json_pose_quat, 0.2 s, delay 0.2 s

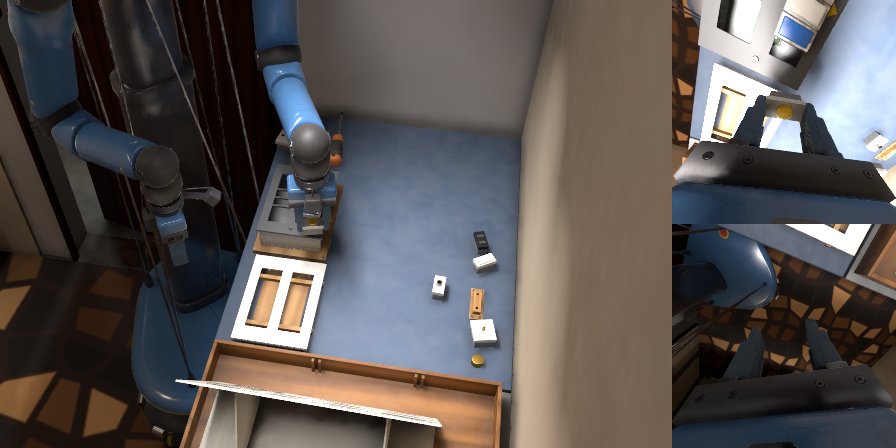R 284 -161 989, 0 0 -100, 97 -25 0, 53. L 351 114 949, 0 0 -100, 49 87 0, 44. Base. Camera 1297 -475 2214, -54 37 -75, 56 83 0
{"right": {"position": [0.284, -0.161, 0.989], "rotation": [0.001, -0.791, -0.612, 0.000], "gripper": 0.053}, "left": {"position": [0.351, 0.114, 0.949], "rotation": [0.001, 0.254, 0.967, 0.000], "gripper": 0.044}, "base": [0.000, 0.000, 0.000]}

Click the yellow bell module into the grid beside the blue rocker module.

{"left": {"position": [0.303, 0.133, 0.942], "rotation": [-0.002, 0.375, 0.927, 0.001], "gripper": 0.035}}
